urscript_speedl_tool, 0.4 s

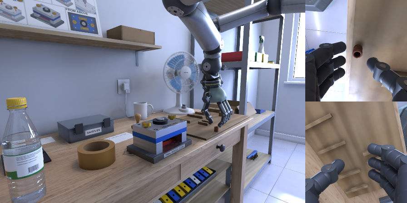R 297 87 914, 0 100 -1, 42 -1 -91, 36, tips 0 -27 145, 23 26 146, 0 26 147, -23 26 146. L 268 199 722, 15 99 6, -70 6 71, 32, tips 0 26 145, 23 -24 147, 0 -24 147, -23 -24 147. Base. Camera 1017, 0 15 99, 100 2 0

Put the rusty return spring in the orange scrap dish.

speedl(in_tool([0.000, 0.000, 0.000, 0.00, 0.00, 0.00]), a=5) # right
rq_move(183) # right
set_thumb([0.000, 0.000, 0.000]) # right
set_index([0.000, 0.000, 0.000]) # right
set_middle([0.000, 0.000, 0.000]) # right
set_ring([0.000, 0.000, 0.000]) # right
speedl(in_tool([0.008, 0.003, 0.064, 0.00, 0.00, 0.00]), a=5) # left
rq_move(230) # left
set_thumb([0.000, -0.028, 0.000]) # left
set_index([0.000, 0.022, 0.000]) # left
set_middle([0.000, 0.029, 0.001]) # left
set_ring([0.000, 0.026, 0.001]) # left
set_base([0.000, 0.000, 0.000])
